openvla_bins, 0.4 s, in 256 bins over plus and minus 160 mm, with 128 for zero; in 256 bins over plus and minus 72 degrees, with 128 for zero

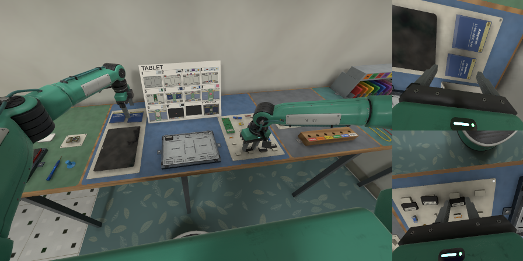R 249 82 690, 0 68 74, -98 15 -14, 37. L -361 -114 794, 0 68 73, -13 -72 68, 98. Base. Camera 573, 0 -67 -74

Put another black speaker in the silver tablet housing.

107 105 117 129 130 128 82 128 128 128 128 128 128 227 128 128 128
